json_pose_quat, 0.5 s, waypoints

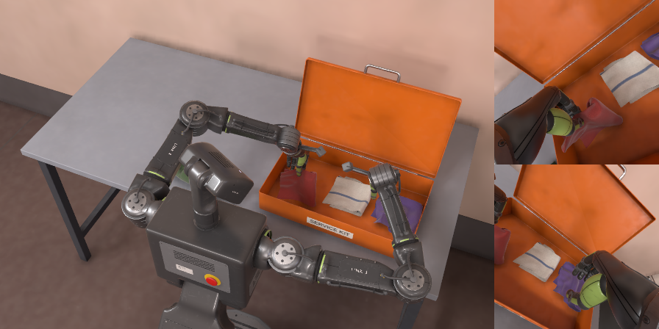R 426 -375 204, 4 2 -100, 100 -2 4, 30, tips 15 24 124, 21 69 125, 4 69 125, -13 70 121, -28 72 109. L 486 -111 119, -18 -3 -98, -98 4 18, 0, tips 15 -40 125, 20 -54 127, 4 -52 126, -13 -47 121, -28 -49 110. Base. Camera -748 -467 1562, 61 27 -74, 39 -92 -2
{"right": {"position": [0.426, -0.375, 0.204], "rotation": [0.005, 0.714, 0.700, 0.021], "gripper": 0.030, "thumb": [0.015, 0.024, 0.124], "index": [0.021, 0.069, 0.125], "middle": [0.004, 0.069, 0.125], "ring": [-0.013, 0.070, 0.121], "little": [-0.028, 0.072, 0.109]}, "left": {"position": [0.486, -0.111, 0.119], "rotation": [0.074, 0.691, -0.717, -0.053], "gripper": 0.000, "thumb": [0.015, -0.040, 0.125], "index": [0.020, -0.054, 0.127], "middle": [0.004, -0.052, 0.126], "ring": [-0.013, -0.047, 0.121], "little": [-0.028, -0.049, 0.110]}, "base": [0.000, 0.000, 0.000]}

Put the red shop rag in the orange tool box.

{"right": {"thumb": [0.015, 0.025, 0.124], "index": [0.021, 0.070, 0.125], "ring": [-0.012, 0.069, 0.121]}, "left": {"position": [0.548, -0.112, 0.067], "rotation": [0.042, 0.692, -0.720, -0.020], "thumb": [0.017, -0.062, 0.116], "index": [0.020, -0.040, 0.121], "middle": [0.004, -0.045, 0.122], "little": [-0.028, -0.050, 0.110]}}
